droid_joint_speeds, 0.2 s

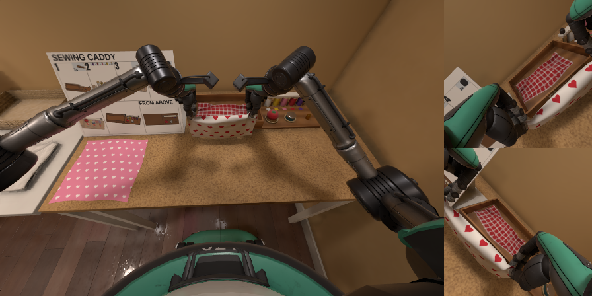R joints 43 30 -32 116 31 -93 30, 515 -117 949, 0 0 -100, 97 22 0, 0, tips 15 31 124, 22 45 124, 6 44 124, -11 43 56, -22 42 51. L joints 70 41 -65 114 43 -84 57, 516 84 949, 0 1 -100, -99 13 0, 0, tips 16 -27 123, 22 -41 122, 5 -40 121, -10 -43 56, -22 -42 51. Torso joints 252. Base. Camera 126 -3 1294, 57 -2 -82, -4 -100 0

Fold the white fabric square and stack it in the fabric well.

[0.05, 0.05, 0.09, -0.20, 0.10, 0.12, -0.16, 1.00, 0.000, 0.000, 0.000, 0.000, 0.000, 0.000, 0.000, 0.000, 0.000, 0.000, 0.000, 0.000, 0.000, 0.000, 0.000, 0.06, -0.24, -0.03, -0.27, -0.05, 0.00, -0.04, 1.00, 0.000, 0.000, 0.000, 0.000, 0.000, 0.000, 0.000, 0.000, 0.000, 0.000, 0.000, 0.000, 0.000, 0.000, 0.000, 0.000, 0.000, 0.000, 0.00]
